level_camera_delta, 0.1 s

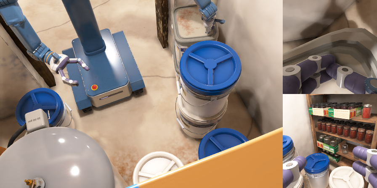R -371 1056 673, 84 19 -50, -51 0 -86, 66, tips 0 -42 146, 12 40 146, -12 40 146. L 276 1327 1129, 19 93 31, -37 36 -86, 0, tips 0 3 140, 12 -1 144, -12 -2 145. Camera 2024, -8 88 47, 100 9 0

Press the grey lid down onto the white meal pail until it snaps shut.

R501500500500500500499t500500500i500500500m500500500 L502502502t500480487i500518489m500520488
